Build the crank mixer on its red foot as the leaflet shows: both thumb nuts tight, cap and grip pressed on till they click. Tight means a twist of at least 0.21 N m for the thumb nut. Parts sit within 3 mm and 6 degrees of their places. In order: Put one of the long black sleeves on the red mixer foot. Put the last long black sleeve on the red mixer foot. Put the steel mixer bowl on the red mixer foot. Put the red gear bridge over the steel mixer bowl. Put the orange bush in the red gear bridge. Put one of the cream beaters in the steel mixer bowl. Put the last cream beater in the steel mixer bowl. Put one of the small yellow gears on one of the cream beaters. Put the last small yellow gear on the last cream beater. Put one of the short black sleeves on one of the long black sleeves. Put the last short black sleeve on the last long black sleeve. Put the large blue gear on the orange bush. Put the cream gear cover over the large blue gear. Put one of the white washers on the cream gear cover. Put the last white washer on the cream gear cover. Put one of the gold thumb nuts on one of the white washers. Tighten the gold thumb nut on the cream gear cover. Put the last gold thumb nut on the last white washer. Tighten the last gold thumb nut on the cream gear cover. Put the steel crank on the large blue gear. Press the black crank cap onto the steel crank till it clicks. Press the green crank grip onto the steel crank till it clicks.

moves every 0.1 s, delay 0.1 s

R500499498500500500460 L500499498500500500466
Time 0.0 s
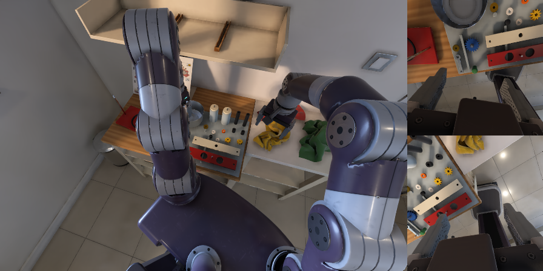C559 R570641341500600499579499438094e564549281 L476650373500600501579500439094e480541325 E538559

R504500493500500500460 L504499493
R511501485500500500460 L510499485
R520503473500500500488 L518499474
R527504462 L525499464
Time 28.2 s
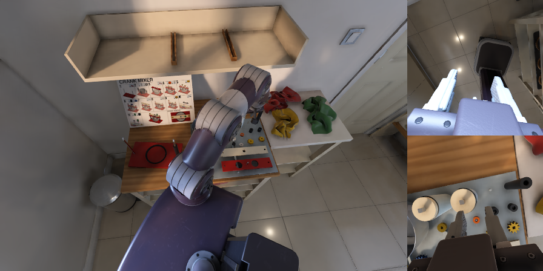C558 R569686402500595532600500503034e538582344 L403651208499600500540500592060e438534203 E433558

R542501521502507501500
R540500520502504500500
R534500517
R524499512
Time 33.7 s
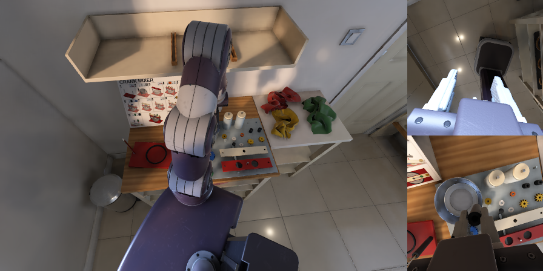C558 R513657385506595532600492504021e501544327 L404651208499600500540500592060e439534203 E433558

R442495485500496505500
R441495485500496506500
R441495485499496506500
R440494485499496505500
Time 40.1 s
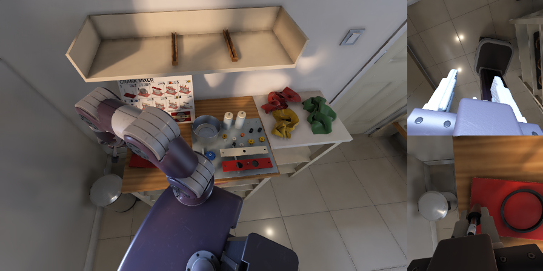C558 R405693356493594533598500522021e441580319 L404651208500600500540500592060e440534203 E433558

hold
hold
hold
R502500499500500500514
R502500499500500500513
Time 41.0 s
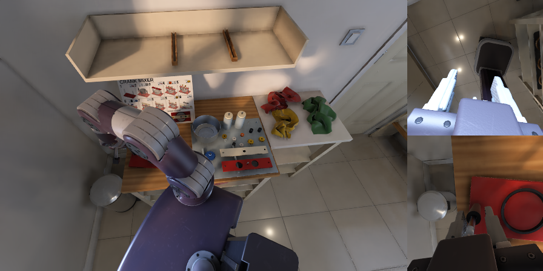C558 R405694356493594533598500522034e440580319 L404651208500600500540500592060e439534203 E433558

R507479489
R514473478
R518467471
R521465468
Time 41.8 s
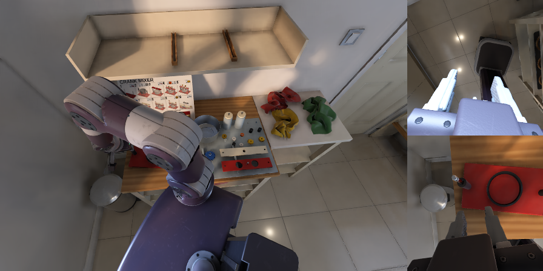C558 R415671340492594534597500522033e453557306 L404652208500600500540500592060e439535204 E433558

R517482500496501499500
R533488502494503499500
R547493503492504499500
R555497504490505499500
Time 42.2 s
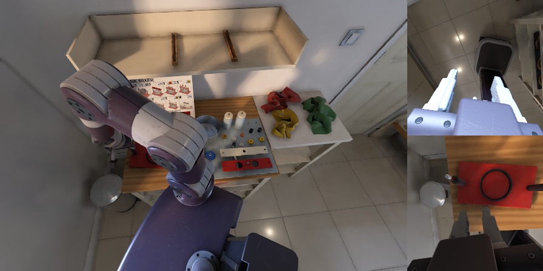C558 R425665340494596527598501519026e462549307 L404652208500600500540500592060e440535204 E433558

R557499504490505499500
R558500504490505498500
R558501503490505498500
R557501504490505497500e523492523
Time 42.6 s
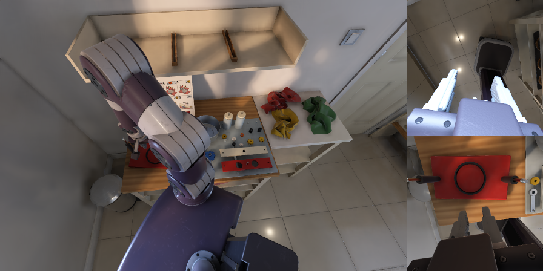C558 R448664341496599513599502513026e469542316 L404652208500600500540500592060e439535204 E433558

R556501506491504497500e528498517
R551502507493504497500
R544504508496504498500
R533505508498503498500
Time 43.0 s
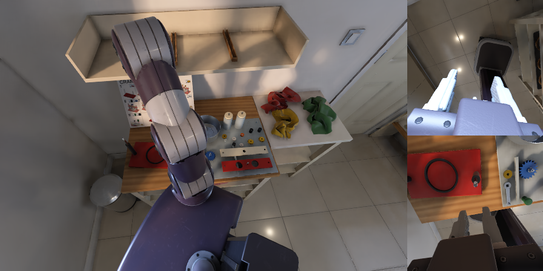C558 R470665343499600501600501506026e481542323 L404651208500600500540500592060e439535203 E433558

R527507510499502498500
R527510513499502499500
R528514514500502499500
R530519514501503499500
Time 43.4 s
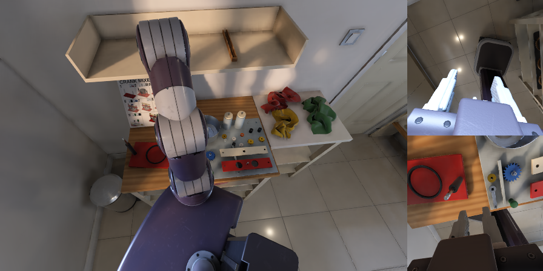C558 R482669348499600499600501503026e487545330 L404652208500600500540500592060e440535203 E433558

R527520513
R521517510500502499500
R519517512500502499500
R522522520
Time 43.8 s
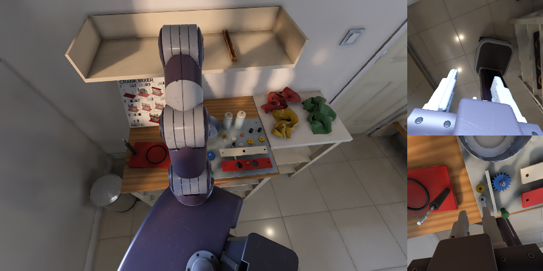C558 R492677353500600499600500500026e493552339 L404651208499600500540500592060e439535203 E433558

R525524531501502501500
R524523540501502504500
R523521546501502506500
R522518547501502507500
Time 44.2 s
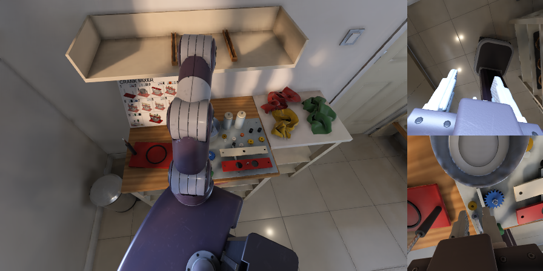C558 R502687367495600499600505498026e503564348 L404651208500600500540500592060e439535203 E433558

R526514544501501506500
R535510537501501504500
R540505528
R539501518
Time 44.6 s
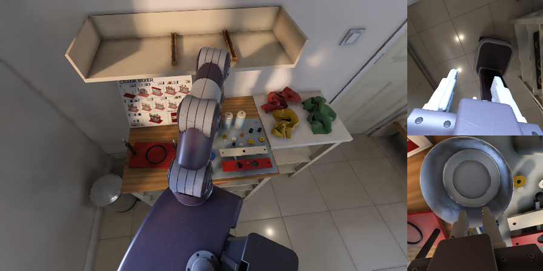C558 R515693384488599499599512495026e514575353 L404651208500600500540500592060e439535203 E433558

R531500510
R521500505
R512499503
R505499501
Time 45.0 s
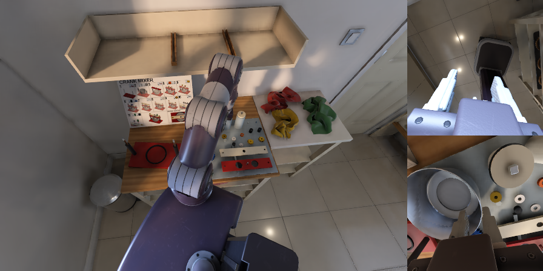C558 R526693388488599499599512495026e520577353 L403651208499600500540500592060e439535203 E433558

hold
hold
hold
hold
R498499499
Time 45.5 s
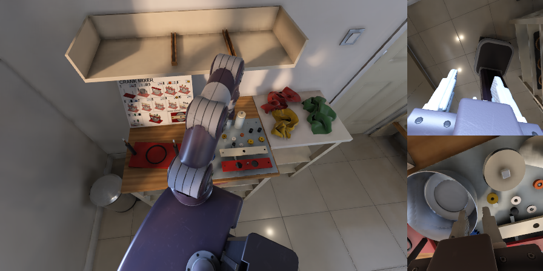C558 R527693388488599500599512495026e520577353 L404651208499600500540500592060e439535203 E433558

hold
hold
hold
R500507500
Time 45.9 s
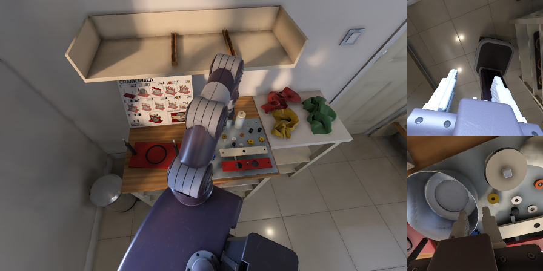C558 R527693388488599500599512495026e520577353 L404651208499600500540500592060e439535203 E433558

R500515500
R500519500
R500519500
R499514499501500500500
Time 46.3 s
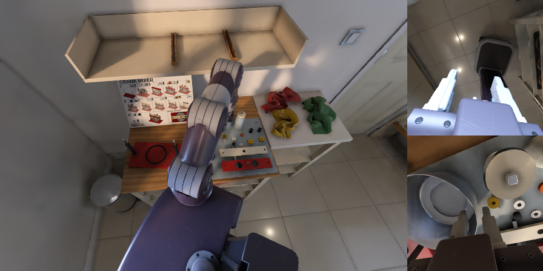C558 R527701388488599499599512495026e520584355 L404651208499600500540500592060e439535203 E433558

R499508499
hold
R500500499
hold
R500499499500500500474
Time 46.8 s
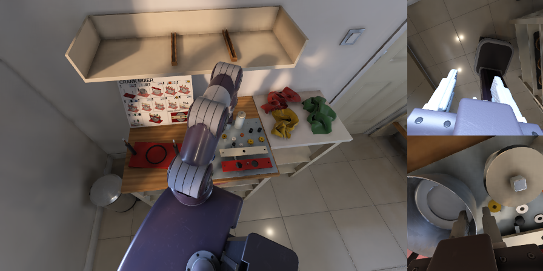C558 R527703388488599500599512496026e521586356 L404651208499600500540500592060e439535203 E433558

hold
hold
hold
hold
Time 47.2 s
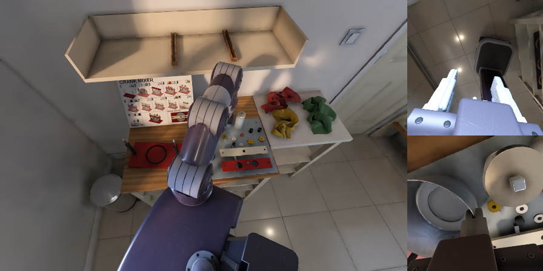C558 R527703388488599500599512496003e521586356 L404651208499600500540500592060e439535203 E433558

hold
R499492499
R497485499
R488486496
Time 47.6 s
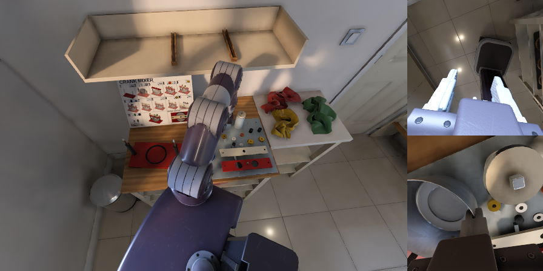C558 R526701388488599500599512496003e520583355 L403651207499600500540500592060e439535203 E433558

R477491492
R465494487
R461493483500498501500
R471487475499496501500
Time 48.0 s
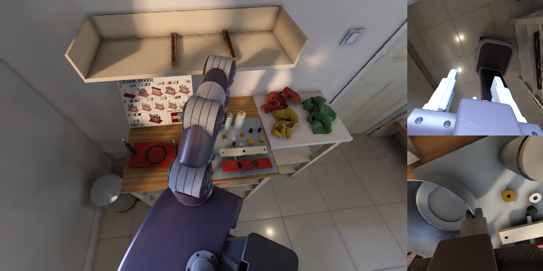C558 R514698384489599501599511496003e512578355 L404651207499600500540500592060e439535203 E433558

R486479467499494501500
R499473460500492501500
R506469454500490501500
R505470454499490501500
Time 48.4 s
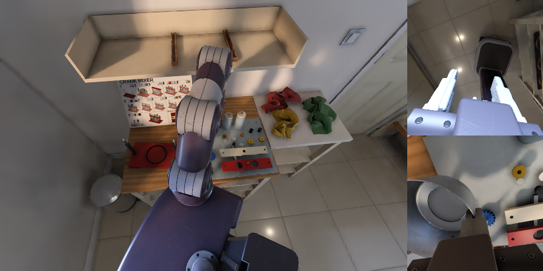C558 R511688368489599500599511508003e511565345 L404651207499600500540500592060e439535203 E433558

R500474457499491500500
R495480464499492500500
R492485471499493500500
R489487474499493501500
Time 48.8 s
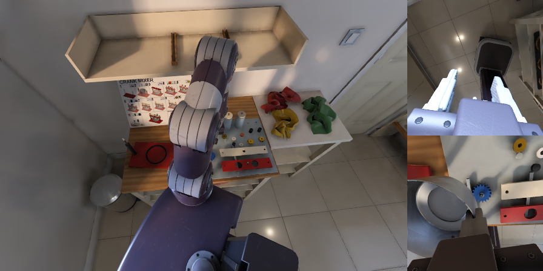C558 R510679353490599498597510520003e509555335 L404651208499600500540500592060e439535203 E433558

R486486474499493501500
R483484473499493501500
R480482475499493501500
R481483480499494501500
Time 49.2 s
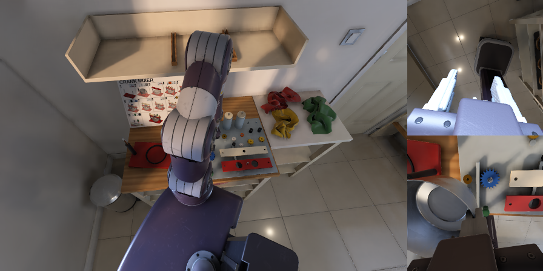C558 R503673342490599497595511530003e504548327 L404651208499600500540500592060e439535203 E433558

R482486487499495501500
R476487490499494501500
R469487492500493501500
R470491495500493501500
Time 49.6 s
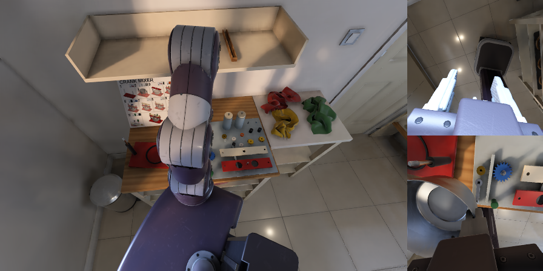C558 R493668338491599496592510538003e496543321 L404651208499600500540500592060e439535203 E433558

R473495498499493501500
R470501501499492502500
R465505504500491502500
R464509506500490501500
